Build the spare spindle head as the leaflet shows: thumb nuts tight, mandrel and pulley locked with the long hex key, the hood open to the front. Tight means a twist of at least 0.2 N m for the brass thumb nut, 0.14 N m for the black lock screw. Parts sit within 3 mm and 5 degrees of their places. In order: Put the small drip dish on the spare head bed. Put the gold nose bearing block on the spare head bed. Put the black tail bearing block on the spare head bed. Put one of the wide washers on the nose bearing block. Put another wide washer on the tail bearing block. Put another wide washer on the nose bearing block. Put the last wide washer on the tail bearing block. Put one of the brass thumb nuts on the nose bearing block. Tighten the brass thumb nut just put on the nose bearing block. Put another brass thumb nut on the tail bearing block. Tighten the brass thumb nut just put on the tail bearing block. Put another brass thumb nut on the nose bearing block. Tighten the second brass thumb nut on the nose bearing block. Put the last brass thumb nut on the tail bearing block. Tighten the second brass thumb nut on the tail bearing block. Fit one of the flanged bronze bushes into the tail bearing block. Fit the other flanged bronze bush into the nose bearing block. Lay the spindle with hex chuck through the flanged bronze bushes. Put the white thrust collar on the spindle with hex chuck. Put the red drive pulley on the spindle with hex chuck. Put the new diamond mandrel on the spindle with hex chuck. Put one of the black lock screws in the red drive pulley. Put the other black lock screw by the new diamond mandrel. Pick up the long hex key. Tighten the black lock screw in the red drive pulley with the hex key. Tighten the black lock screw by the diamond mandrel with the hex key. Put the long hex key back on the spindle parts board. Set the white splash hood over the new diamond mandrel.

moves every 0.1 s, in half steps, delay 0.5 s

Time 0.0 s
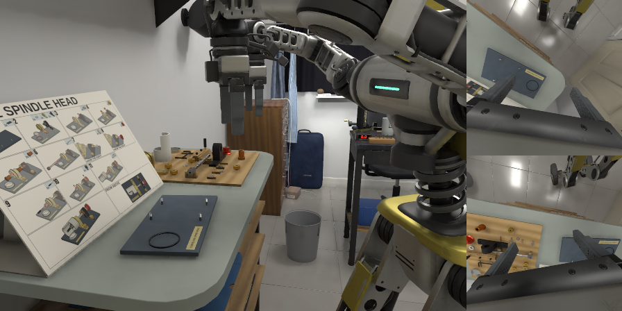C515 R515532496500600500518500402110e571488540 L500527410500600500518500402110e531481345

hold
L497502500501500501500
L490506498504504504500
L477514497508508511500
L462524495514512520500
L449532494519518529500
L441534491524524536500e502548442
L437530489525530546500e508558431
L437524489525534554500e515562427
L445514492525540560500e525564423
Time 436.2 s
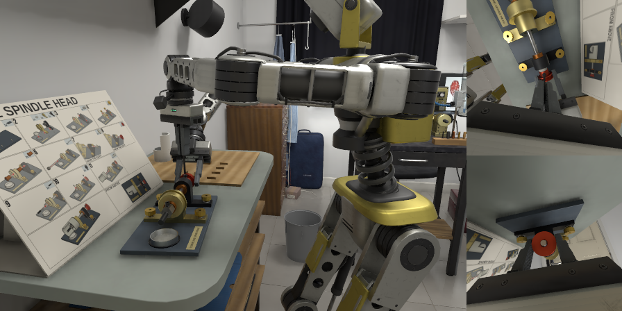C515 R467576468493566425600502492043e506503560 L467554465500600500415500552004e504504403

L499504499500592500500
L500502500500614500500
L499502501499620501500
L499502501499620501500
L499502501500620500500
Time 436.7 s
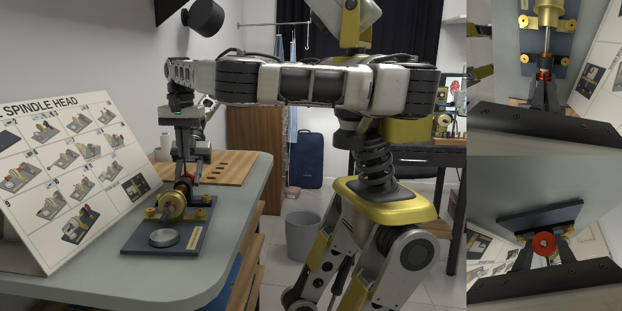C515 R467576467493566425600502492043e506503560 L467556466500600500403500525004e504505403

L500502500500620500500
L500502500500620500500
L500502500500620500500
L500502500500620500500
L501502501501620501500
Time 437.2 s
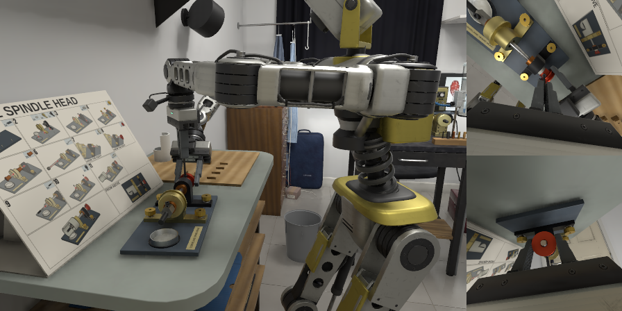C515 R467576467493566425600502492043e506503560 L467556466500600500466500594004e504506404

L501502501500620500500
L501502501500620500500
L501502501500620500500
L501502501500620500500
L501502501500620500500
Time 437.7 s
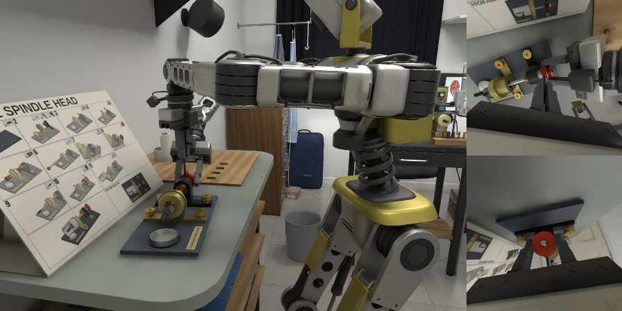C515 R467576467493566425600502492043e506503560 L467556466501600500560500580004e504506404

L500502500501620499500
L501502499501620499500
L501502499500620500500
L503502500500620500500
L501502499499620499500
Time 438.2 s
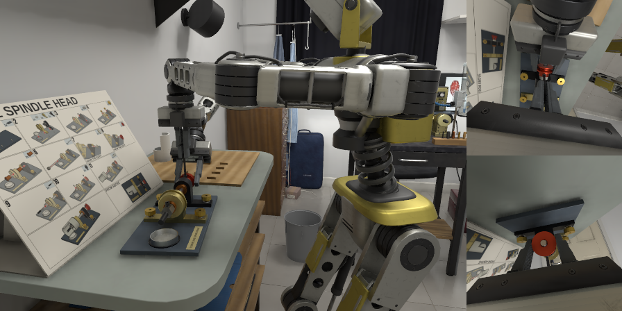C515 R467576468493565425600502492043e506503560 L467556466500600500596500473004e504506404

L501502499499620499500
L501502499500618500500
L501502499500610500500
L500502500499572499500
L500502500499528499500
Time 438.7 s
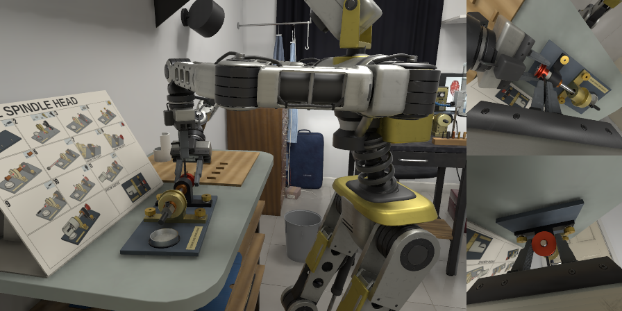C515 R467576468493566425600502492043e506503560 L468556466500600500520500402004e504506403

hold
hold
L501494499500494500500
L501486499500482500500
L500486500499442499500
